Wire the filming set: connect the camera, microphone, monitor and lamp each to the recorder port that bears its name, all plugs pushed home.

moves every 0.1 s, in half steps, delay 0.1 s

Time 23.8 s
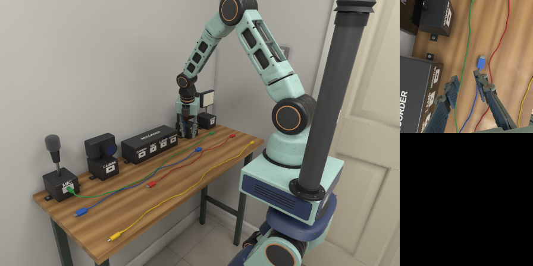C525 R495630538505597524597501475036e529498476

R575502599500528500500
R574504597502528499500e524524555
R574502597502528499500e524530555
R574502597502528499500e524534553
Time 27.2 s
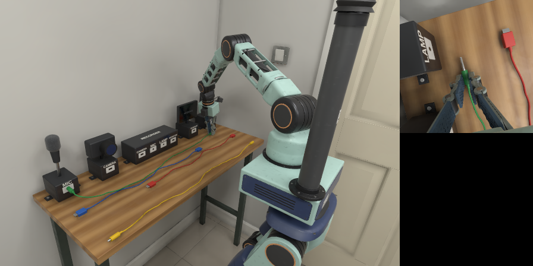C525 R521650586515597520579500439012e534527506

R497428457498484501500
R482436431498470501500
R464460408499458498500
R449482396499450498500
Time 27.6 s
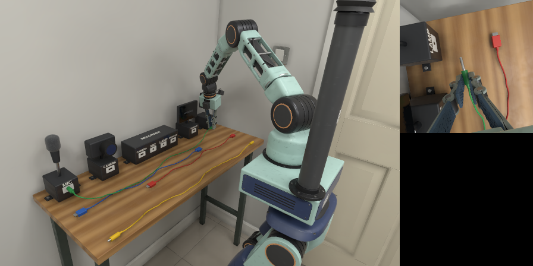C525 R519636575511597523588501452012e537510495

R444496394499446498500
R443498397497446499500
R437498397497446499500e507466463
R434496401497446499500e506470466
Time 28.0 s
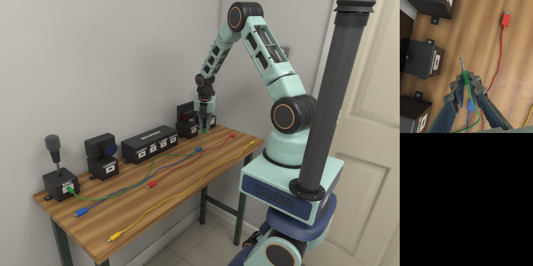C525 R507634551502597526600500492012e536500484

R432498406498448501500
R428498406498446501500
R426498412497446499500
R420498414497446499500
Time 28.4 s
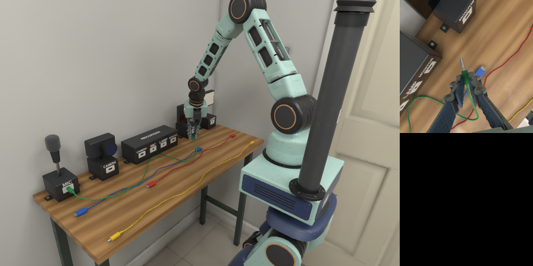C525 R492634531492597524595500532012e535496477

R416498414498446501500
R418500418500448500500
R421510429500452500500
R427524446498460501500
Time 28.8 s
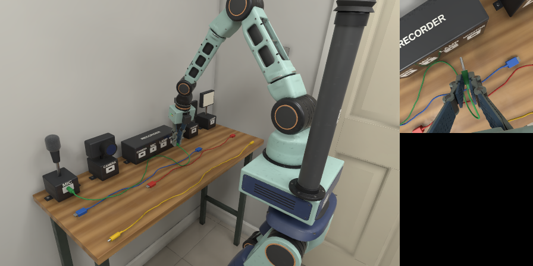C525 R474634512484597519575499567012e530496474

R445536473499474503500
R465540497499490503500
R485524505
R497508504
